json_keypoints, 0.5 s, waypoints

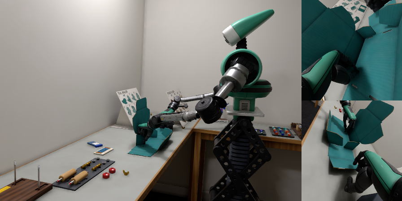R 453 -213 847, 8 16 -98, 51 84 18, 25, tips 16 19 106, 16 74 107, 7 44 74, -9 40 66, -21 39 60. L 519 103 831, 28 -11 -95, -59 76 -27, 0, tips 13 -39 123, 23 -54 126, 5 -52 123, -10 -44 55, -22 -42 50. Base. Camera 127 1681 1292, 22 -97 -14, -97 -23 5
{"right": {"points": [443.1, -233.1, 964.9, 441.8, -232.2, 842.8, 464.7, -194.5, 851.1], "thumb": [16.3, 19.3, 106.4], "index": [16.4, 74.2, 107.3], "middle": [6.6, 44.0, 74.1], "ring": [-9.5, 40.3, 66.4], "little": [-21.2, 39.0, 59.7]}, "left": {"points": [484.8, 116.5, 945.4, 512.8, 110.3, 828.4, 524.7, 95.2, 833.8], "thumb": [13.3, -39.3, 122.7], "index": [23.1, -53.6, 125.5], "middle": [5.2, -52.4, 123.2], "ring": [-10.2, -44.0, 55.2], "little": [-22.1, -42.2, 50.5]}, "base": [0.0, 0.0, 0.000]}

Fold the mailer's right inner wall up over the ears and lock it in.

{"right": {"points": [446.4, -231.4, 963.6, 444.6, -230.7, 841.5, 467.4, -193.1, 849.6], "thumb": [16.2, 19.1, 106.4], "index": [16.2, 74.9, 107.5], "middle": [6.6, 44.0, 74.2], "ring": [-9.5, 40.3, 66.5], "little": [-21.0, 38.9, 60.1]}, "left": {"points": [484.9, 124.0, 926.2, 509.3, 115.5, 808.6, 521.3, 100.4, 813.9], "thumb": [16.9, -55.3, 116.7], "index": [21.6, -43.7, 121.5], "middle": [5.2, -47.6, 121.2], "ring": [-10.3, -42.7, 55.9], "little": [-21.5, -41.8, 51.1]}, "base": [0.1, 0.2, 0.000]}
